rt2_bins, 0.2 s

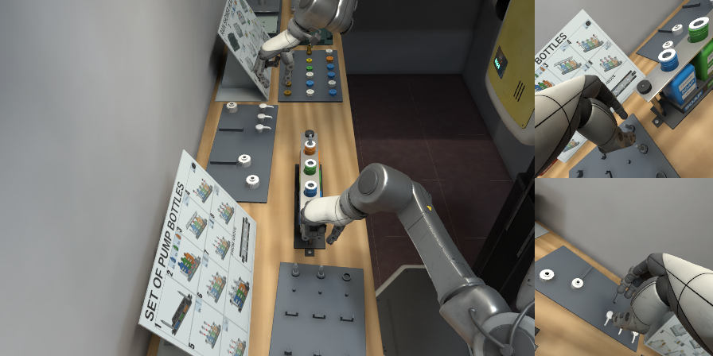R 600 -302 1082, 0 1 -100, 100 0 0, 33, tips 15 26 134, 26 75 135, 7 75 135, -11 44 71. L 488 160 975, 0 -1 -100, -96 26 0, 13, tips 15 -29 134, 17 -71 136, 7 -47 80, -11 -44 71. Base. Camera 550 769 1760, 6 -71 -70, -100 -4 -4

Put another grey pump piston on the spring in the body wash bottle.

0 128 128 128 128 128 128 173 128 128 128 128 128 128 128 128 128 128 128 128 127 143 100 128 129 128 222 128 128 128 128 128 128 128 128 128 128 128 128 128 128 128
